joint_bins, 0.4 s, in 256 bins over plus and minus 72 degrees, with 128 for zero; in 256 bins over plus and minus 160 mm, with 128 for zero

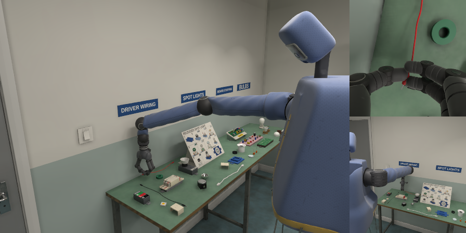R joints 85 26 -106 50 -73 7 -63, 990 -338 851, 0 0 -100, -100 2 0, 0, tips 0 -11 158, 15 4 159, -15 9 160. Torso joints 780. Base. Camera 170 916 1584, 41 -88 -22, -91 -42 -2

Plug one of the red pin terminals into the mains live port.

128 128 128 128 128 128 128 0 128 128 128 128 128 128 128 128 128 128 128 128 128
